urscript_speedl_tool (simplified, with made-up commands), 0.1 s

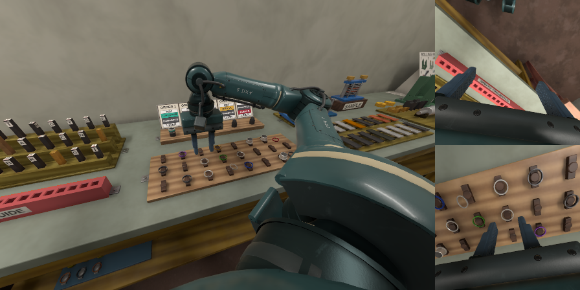R -44 275 373, -1 100 1, -96 0 -29, 38. L -426 125 36, 0 100 0, -67 0 -74, 110. Base. Head -48 35. Camera 332, 0 57 82, 100 0 0

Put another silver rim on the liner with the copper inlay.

right: speedl(in_tool([0.150, 0.002, 0.056, 0.00, 0.00, 0.00]), a=5)
right: rq_move(166)
left: speedl(in_tool([0.000, 0.000, 0.000, 0.00, 0.00, 0.00]), a=5)
left: rq_move(0)
set_base([0.000, 0.000, 0.00])
set_head([0.00, 0.00])
